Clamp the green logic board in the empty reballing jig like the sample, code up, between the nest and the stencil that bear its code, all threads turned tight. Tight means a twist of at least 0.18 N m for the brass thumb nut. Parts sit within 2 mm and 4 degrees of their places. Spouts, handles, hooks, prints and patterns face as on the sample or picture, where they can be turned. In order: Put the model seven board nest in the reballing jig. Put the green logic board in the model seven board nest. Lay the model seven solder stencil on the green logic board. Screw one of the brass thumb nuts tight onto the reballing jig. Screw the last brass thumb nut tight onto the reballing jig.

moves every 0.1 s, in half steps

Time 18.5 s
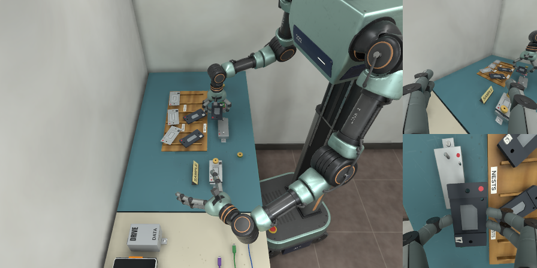C548 R508757511500600500400500506053t500464634i512534634m488534634e582684537 L485718383438519577578500563126t500575645i512426647m488426647e587677372

R542502417500492500500
R534508433
R523516457
R513520478
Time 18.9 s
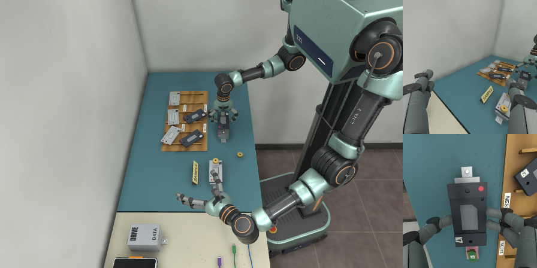C548 R514760499500600501400500503053t500464634i512534634m488534634e589686522 L485718383438518577578500563126t500575645i512426647m488426647e587677372

R504520494
R502518500
R500512502
hold
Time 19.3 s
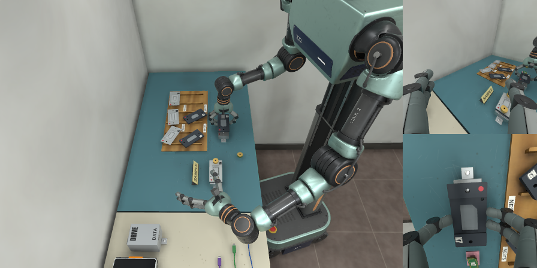C548 R514763498500600500400500503053t500464634i512534634m488534634e588686520 L485718383438519577578500563126t500575645i512426647m488426647e587677372

hold
hold
hold
R502504502496498500500
R502508502494498500500
